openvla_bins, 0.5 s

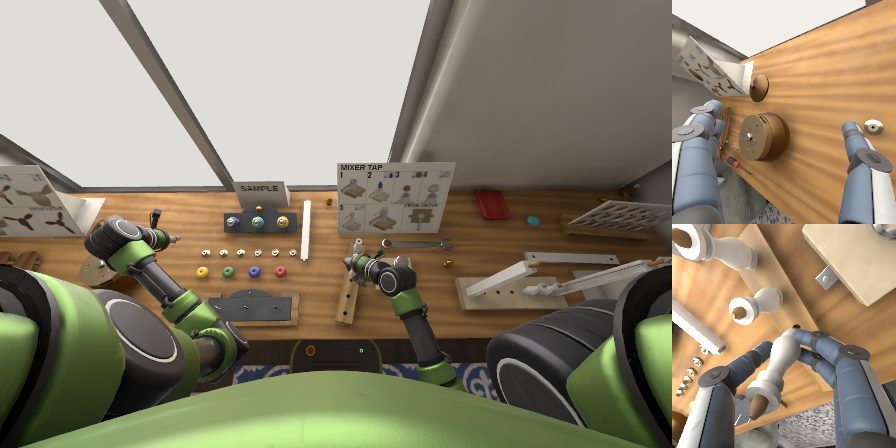R 62 168 832, -20 32 93, 72 69 -8, 20, tips 0 -19 145, 12 18 146, -12 19 146. L -589 30 761, -63 -10 77, 73 26 63, 126, tips 0 75 145, 12 -74 147, -12 -74 147. Base. Head 0 60. Camera 910, 0 -47 -88

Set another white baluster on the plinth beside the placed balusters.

201 60 95 95 149 166 11 128 128 128 128 128 128 128 128 128 128 128 128 128 128 128 255 128 128 128 128 128 128 128 128 128 128 128 128 128 128
